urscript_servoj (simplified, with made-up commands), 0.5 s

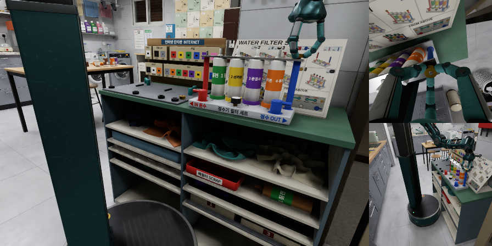R joints 23 38 59 40 -100 89, 557 -132 973, -1 -1 -100, -28 -96 1, 21, tips 0 -19 151, 16 9 150, -17 10 152. Torso joints 825. Base. Camera -57 -603 983, 39 85 -35, 91 -41 2
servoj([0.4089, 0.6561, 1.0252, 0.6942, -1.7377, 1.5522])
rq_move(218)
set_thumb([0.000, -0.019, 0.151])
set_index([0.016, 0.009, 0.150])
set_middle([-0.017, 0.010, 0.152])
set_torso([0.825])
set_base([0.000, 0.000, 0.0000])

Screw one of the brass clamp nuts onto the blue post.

servoj([0.3849, 0.4776, 1.3498, 0.5511, -1.3963, 2.2359])
rq_move(245)
set_thumb([0.000, -0.003, 0.143])
set_index([-0.002, -0.002, 0.139])
set_middle([0.006, -0.004, 0.138])
set_base([0.000, 0.000, -0.0004])
